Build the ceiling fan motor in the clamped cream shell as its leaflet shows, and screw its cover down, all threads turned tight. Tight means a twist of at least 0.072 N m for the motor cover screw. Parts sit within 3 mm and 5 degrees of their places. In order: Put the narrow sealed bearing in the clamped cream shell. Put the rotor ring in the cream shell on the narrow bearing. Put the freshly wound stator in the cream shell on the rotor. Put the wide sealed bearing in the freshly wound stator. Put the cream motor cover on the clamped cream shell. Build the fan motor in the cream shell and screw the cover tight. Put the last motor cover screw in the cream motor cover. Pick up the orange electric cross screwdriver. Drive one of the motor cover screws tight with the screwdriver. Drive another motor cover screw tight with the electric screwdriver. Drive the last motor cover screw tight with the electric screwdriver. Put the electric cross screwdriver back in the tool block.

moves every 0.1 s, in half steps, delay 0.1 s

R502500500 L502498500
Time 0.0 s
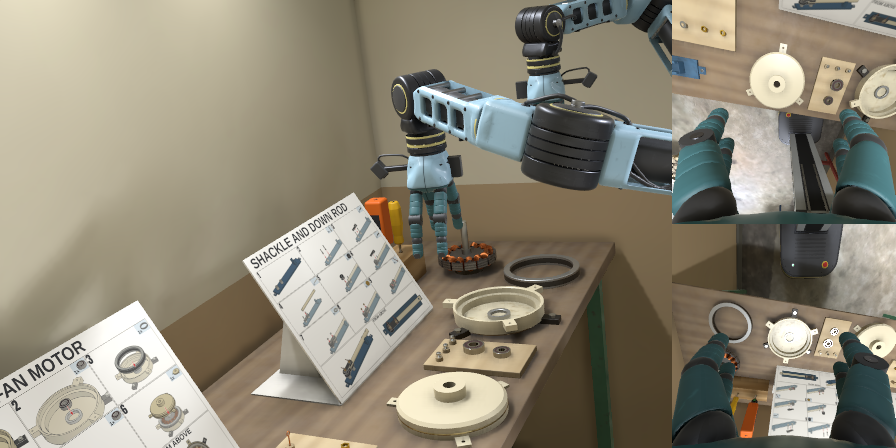C516 R589583627500600500469500405112t519434631i519566631m481566631r481434631e656529665 L526596553500600500531500595112t519566631i519434631m481434631r481566631e562554487

R502496500 L502494500
R502486500e498486500 L502484500e498486502
R502470498e498470500 L502470498e500472502
R504452498e498454498 L504454498e500456502
R504438498e498446496 L504440498e500446504
R504434498e500442496 L504434500e500444504
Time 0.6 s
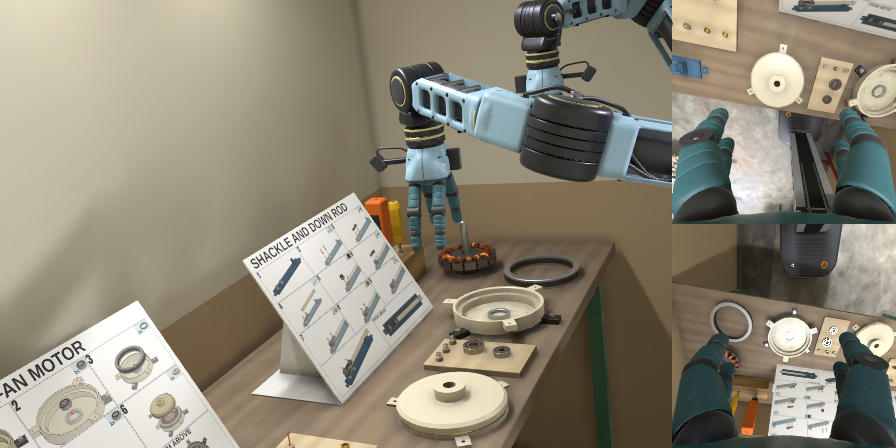C516 R589580627500600500469500405112t519434631i519566631m481566631r481434631e656526665 L526592553500600500531500595112t519566631i519434631m481434631r481566631e562550487

R502436500e498442498 L502436500e499444504
R502442500e496442499 L502440500e498444502
R502440500e496442500 L502440500e498442502
R502442500e498442500 L502440498e500442502
R502442500e498442498 L502442498e500442502
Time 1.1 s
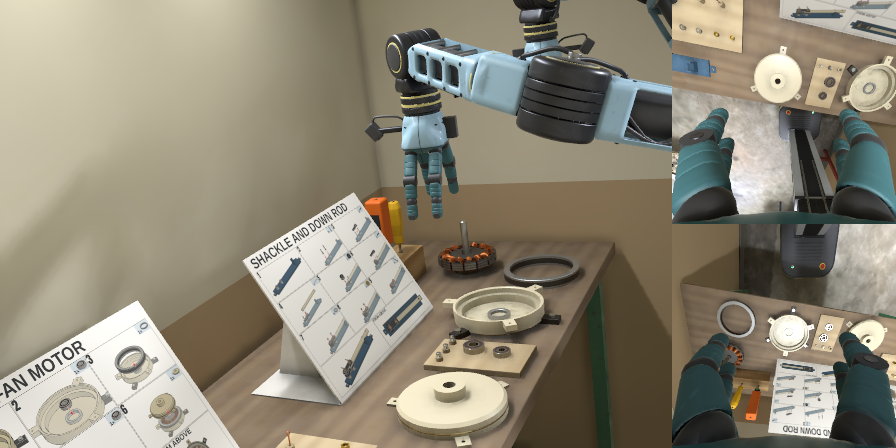C516 R589567627500600500469500405112t519434631i519566631m481566631r481434631e656515664 L526580553500600500531500595112t519566631i519434631m481434631r481566631e562539487

R502444500e498444498 L502446498e500446502
R502444498e496446499 L502446500e498446502
R502446498e496446500 L502446500e498448502
R502444498e496444500 L502444500e498446502
R502448500e496444500 L504448498e498446500
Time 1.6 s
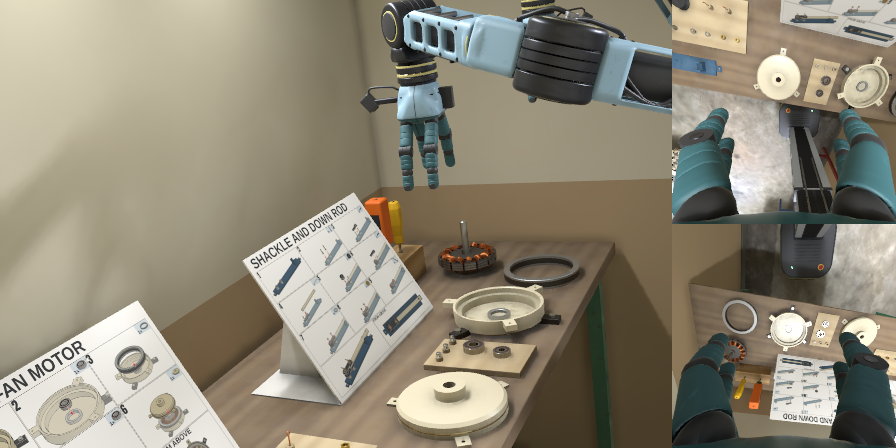C516 R589556627500600500469500405112t519434631i519566631m481566631r481434631e656504664 L526569553500600500531500595112t519566631i519434631m481434631r481566631e562527487

R504458500e496448502 L504458498e498450498
R504474500 L504472498
L502486500
hold
hold
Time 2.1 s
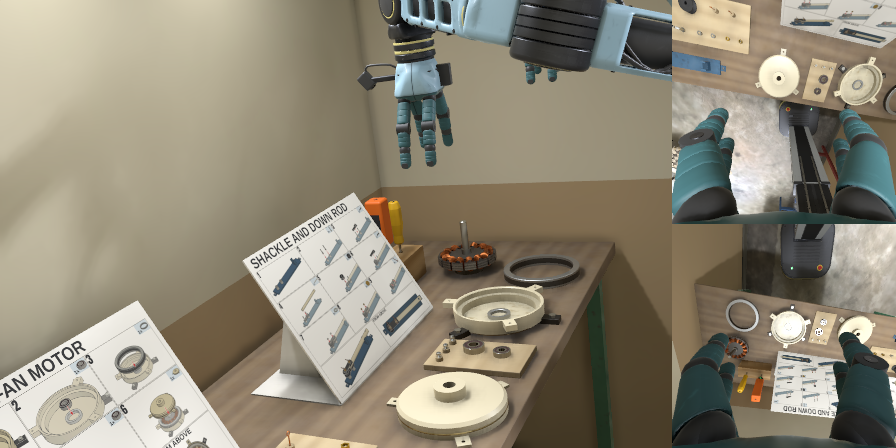C516 R589549627500600500469500405112t519434631i519566631m481566631r481434631e656495665 L526561553500600500531500595112t519566631i519434631m481434631r481566631e562519486

hold
hold
L504498498
B501500503
B505499513
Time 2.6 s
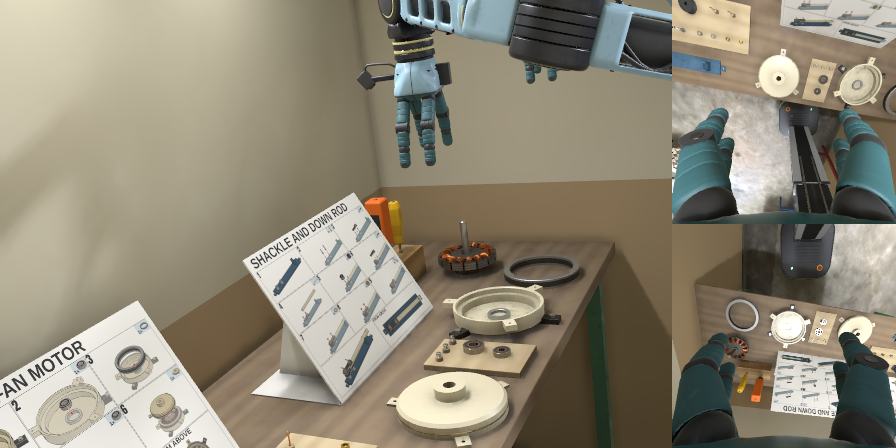C516 R589548627500600500469500405112t519434631i519566631m481566631r481434631e656495665 L526561553500600500531500595112t519566631i519434631m481434631r481566631e562519487

B512497530
B519495547
B525495559
B528495566
B528495568
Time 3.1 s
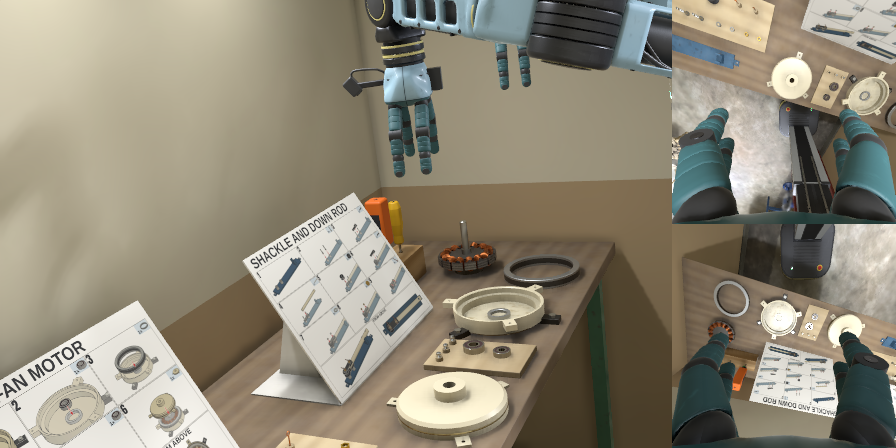C516 R571549621500600500483500401112t519434631i519566631m481566631r481434631e635495667 L519561538500600500517500599112t519566631i519434631m481434631r481566631e564519479

B526495564
B523495555
B517496542
B510498525
hold
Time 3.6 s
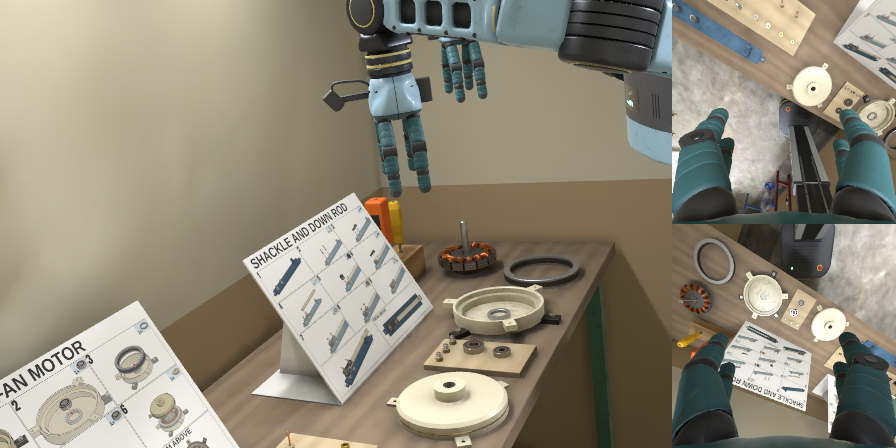C516 R548549606500600500503500400112t519434631i519566631m481566631r481434631e601495665 L514561515500600500497500600112t519566631i519434631m481434631r481566631e571519465

hold
hold
hold
hold
R498500498
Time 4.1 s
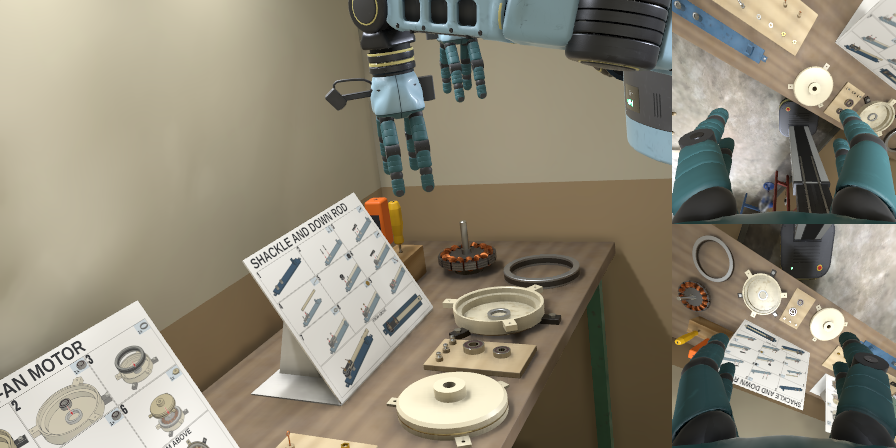C516 R549548606500600500503500400112t519434631i519566631m481566631r481434631e598495665 L515561515500600500496500600112t519566631i519434631m481434631r481566631e571519465

hold
hold
hold
hold
hold
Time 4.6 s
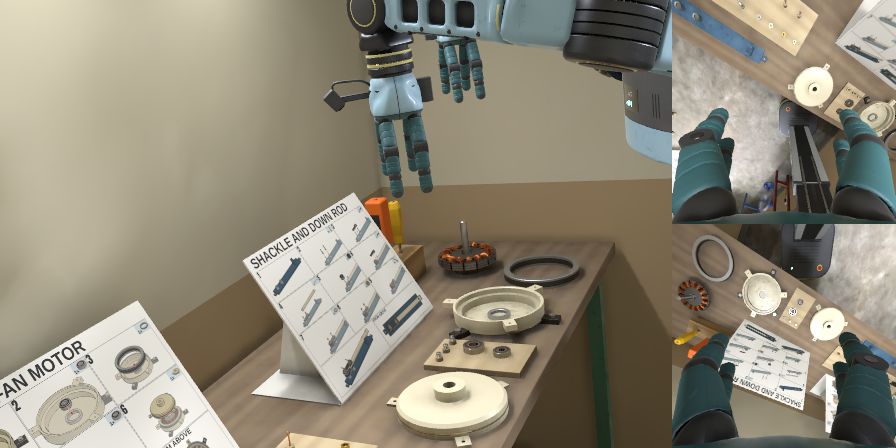C516 R548548606500600500503500400112t519434631i519566631m481566631r481434631e598495665 L515561515500600500496500600112t519566631i519434631m481434631r481566631e571519465

hold
hold
R499500510
R495500525500498504500e511504511
R490502548501496506500e523510521
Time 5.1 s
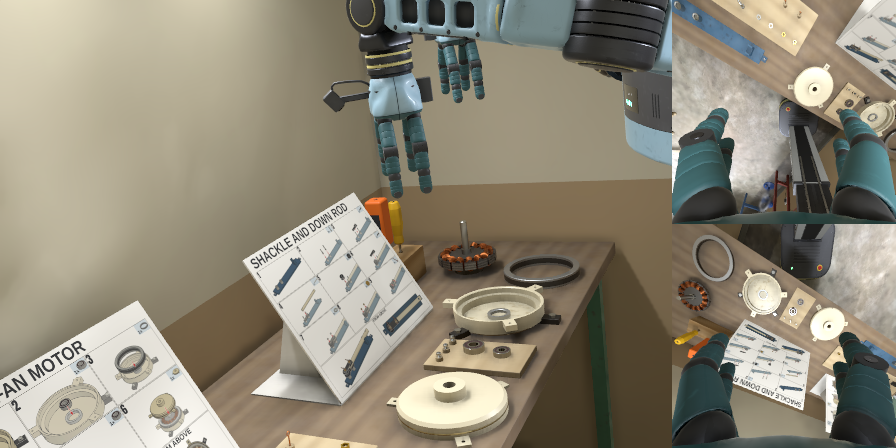C516 R548548607500600500504500400112t519434631i519566631m481566631r481434631e598495665 L514561514500600500496500600112t519566631i519434631m481434631r481566631e571519465

R485504572499492508500e536516530
R484510595499488508500e545526541
R486518613499484508500e553538550
R489530624497478508500e557550555
R496546628497472506500e560564557
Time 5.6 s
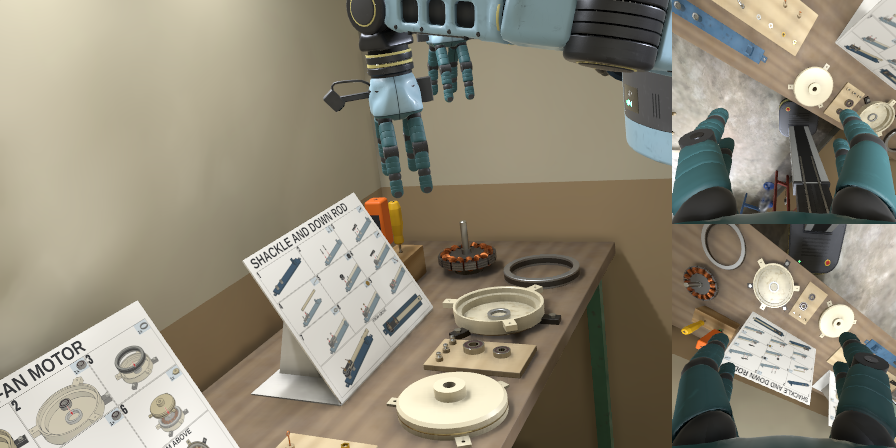C516 R544551626495600498512498401112t519434631i519566631m481566631r481434631e608501674 L514561515500600500497500600112t519566631i519434631m481434631r481566631e571519465

R503564621495462505500e556580558
R509584604493450505500e547596555
R512602577490438503500e533608550
R511620543488424503500e515620542
R511630505488410503500e494622531
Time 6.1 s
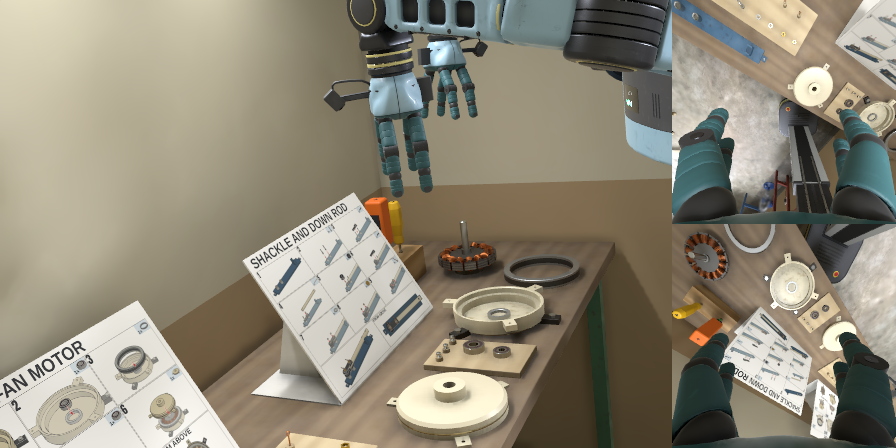C516 R545565644493599489540493409112t519434631i519566631m481566631r481434631e617517683 L515561515500600500497500600112t519566631i519434631m481434631r481566631e571519465

R508634467489396505500e470622520
R505628431491384509500e448622506
R504618401493376511500e427624495
R503602383498372514500e413602483
R504586374502368518500e404576472
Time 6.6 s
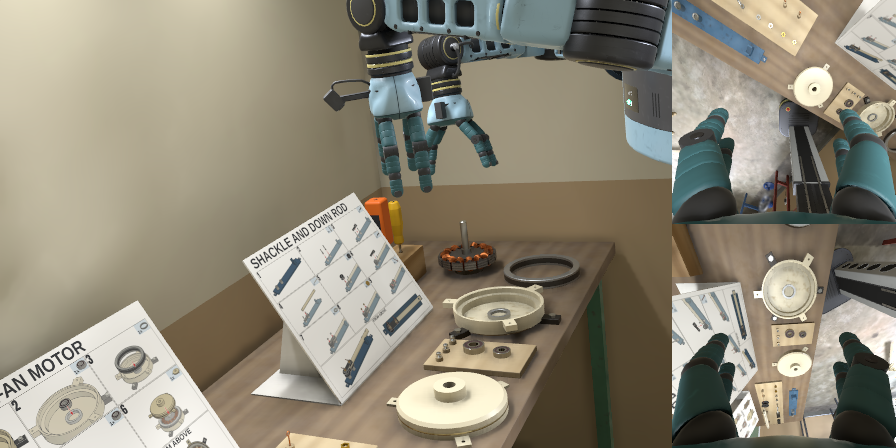C516 R546591635501598479591490461112t519434631i519566631m481566631r481434631e612540687 L514561515500600500496500600112t519566631i519434631m481434631r481566631e571519465

R508572374506368519500e399550464
R512558384510372519500e398534456
R514548400512380519500e408518457
R514538418514392518500e418506456
R514530436516406516500e431494462
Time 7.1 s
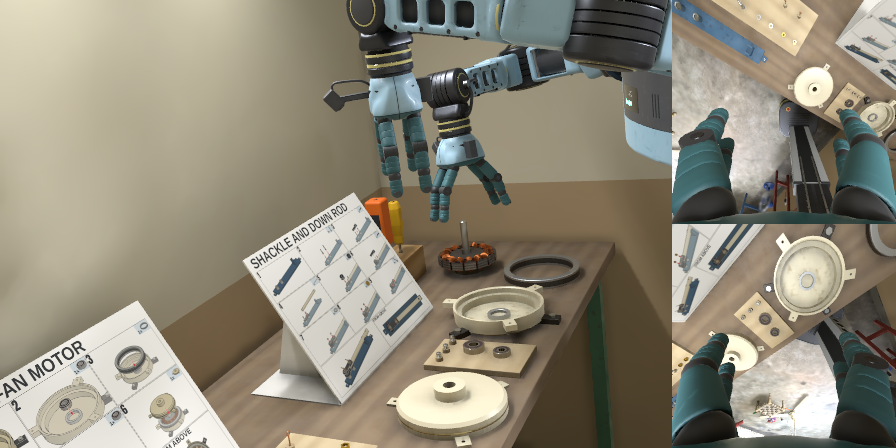C516 R547605613505599488589501546112t519434631i519566631m481566631r481434631e592552681 L514561515500600500496500600112t519566631i519434631m481434631r481566631e571519465

R512524452516422514500e441492463
R510518467513438510500e454490470
R507512479509456507500e469488480
R504506487507474505500e480492486
hold
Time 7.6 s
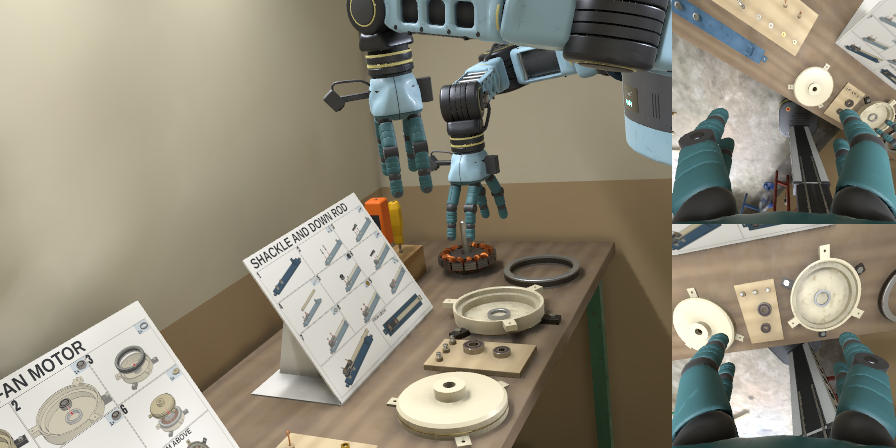C516 R548609605501600499558500582112t519434631i519566631m481566631r481434631e581551674 L514561514500600500496500600112t519566631i519434631m481434631r481566631e571519465

hold
R504498500500498500500
hold
hold
R503514494t500504500i500495500m500495500r500505500 L498498482
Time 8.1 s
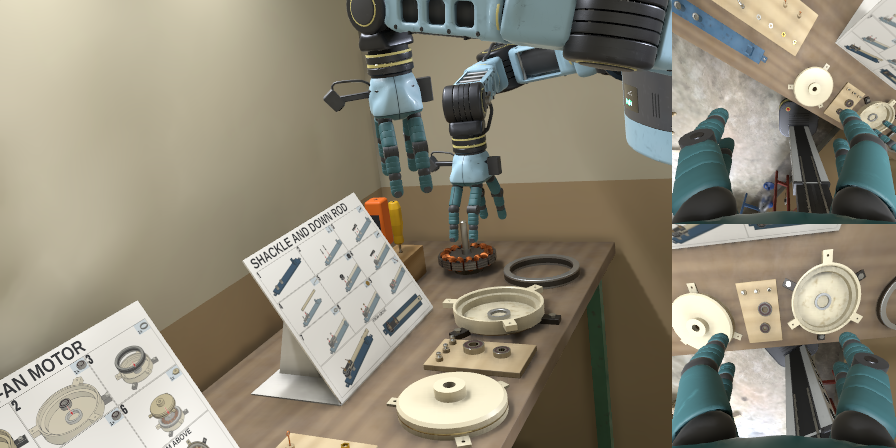C516 R548609604500600500554500584112t519434631i519566631m481566631r481434631e580550674 L514561515500600500496500600112t519566631i519434631m481434631r481566631e571519465

R502534486t500512500i500488500m500488500r500512500 L493498461
R505564475t500512500 L485500425
R504586465t500511500i500489500m500489500r500511500 L479500398
R505606457t500511500i500489500m500489500r500511500 L475500382
R506620451t500511500i500489500m500489500r500511500 L475500380
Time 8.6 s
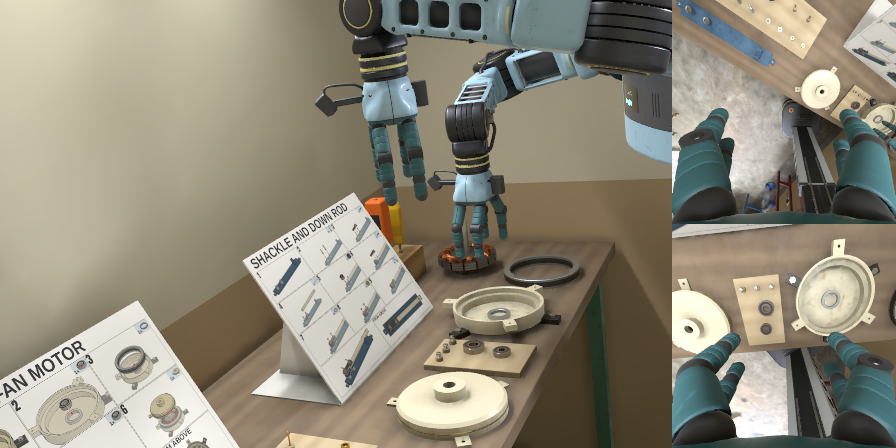C516 R548619600501600500555499584089t519448631i519553631m481553631r481447631e578554671 L511561503500600500497500600112t519566631i519434631m481434631r481566631e573520461

R508628449t500511500i500489500m500489500r500511500 L479500400
R508630449498502502500t500511500i500489500m500489500r500511500 L485500425
R508622453t500511500i500489500m500489500r500511500 L493498459
R509612459t500511500i500489500m500489500r500511500 L498498480
R508588467498500502500t500512500i500488500m500489500r500511500
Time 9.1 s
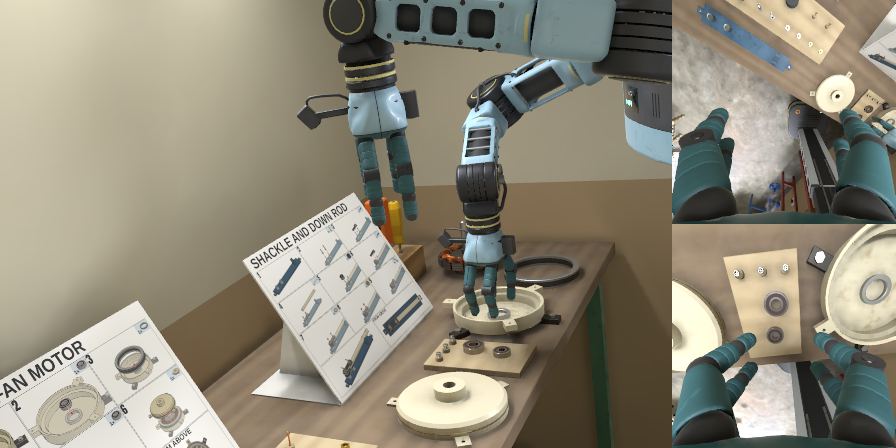C516 R549644590501600501555499583056t519465631i519537632m481537632r481463632e572566661 L507561487500600500497500600112t519566631i519434631m481434631r481566631e576522457

R505564475t500511500i500488500m500488500r500512500
R504536485t500506499i500489499m500489499r500511499
R503518494t500504499i500494499m500494499r500506499
Rt500504499i500495499m500495499r500505499
Rt500510497i500488496m500488496r500512496
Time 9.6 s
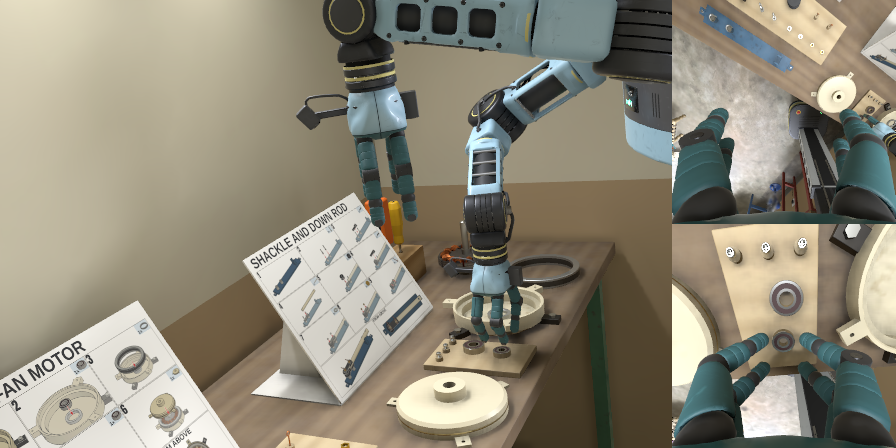C516 R549655586500600500555500584030t519477631i519524631m481524631r481476631e571573655 L507561486500600500496500600112t519566631i519434631m481434631r481566631e576522457

Rt500503500i500494499m500494499r500506499
Rt500498501i500501501m500501501r500499501
hold
hold
hold
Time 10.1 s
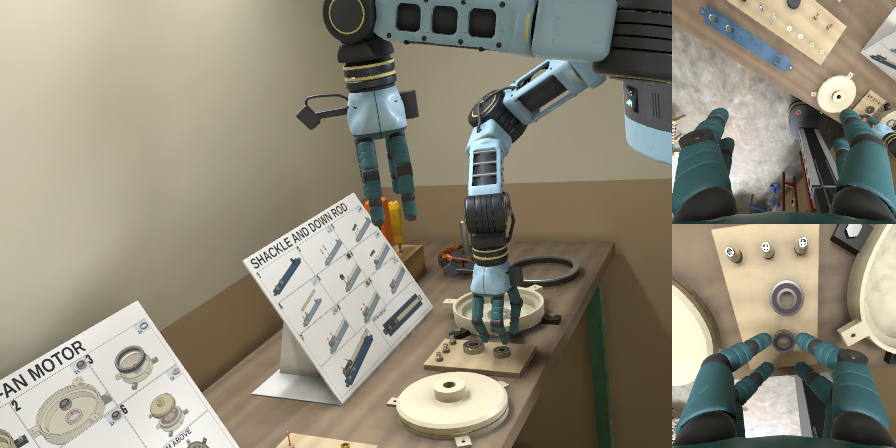C516 R549655586500600500555500584025t519479631i519520631m481521631r481479631e571573655 L507561486500600500496500600112t519566631i519434631m481434631r481566631e576522457

Rt500499500
R502498502 L504498503
hold
hold
L504498501
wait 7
R502510500t500502499i500496499m500496499r500504499
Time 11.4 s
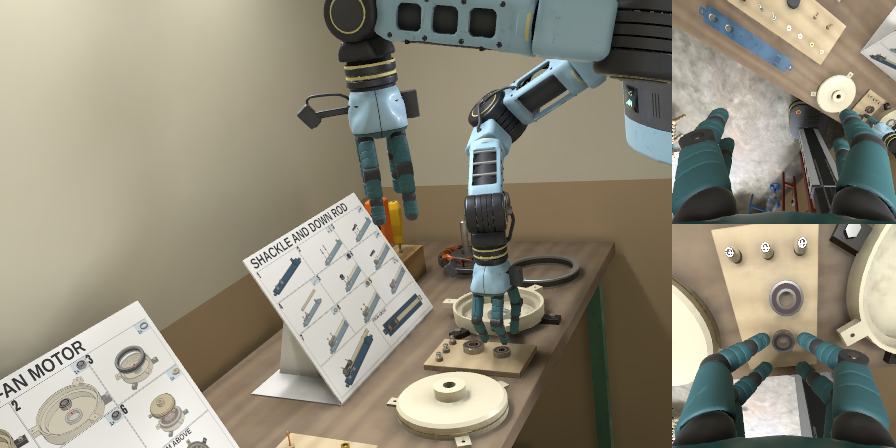C516 R550655586500600500555500584027t519478631i519521631m481522631r481478631e571573655 L507561486500600500496500600112t519566631i519434631m481434631r481566631e576522457

R504520500t500509498i500486496m500486496r500514496e495502493
R504534500t500504499i500494498m500494498r500506498
R502540500t500510497i500485494m500485494r500515494
R502538500t500497501i500506502m500506502r500494502
R502530500t500496502
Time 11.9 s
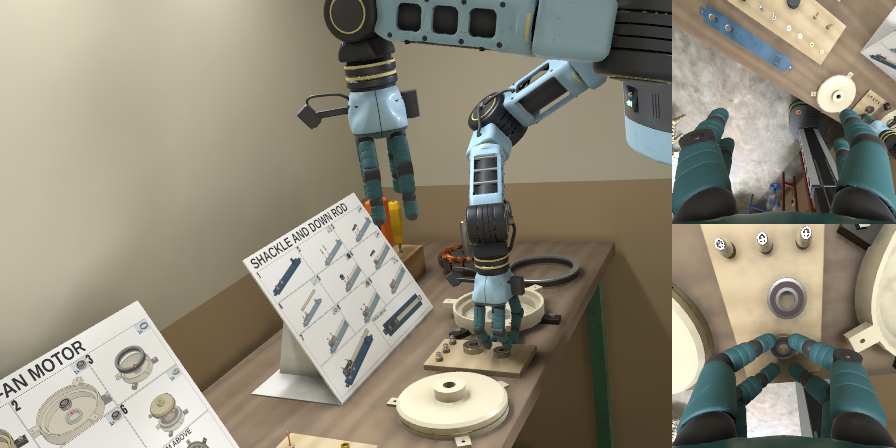C516 R550660586500600500555500584008t519486629i519510628m481510628r481490628e571574653 L507561486500600500496500600112t519566631i519434631m481434631r481566631e576522457

R502518500
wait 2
R502502502
Ri500502500
hold
Rt500504500i500496500m500496500r500504500
Ri500496500
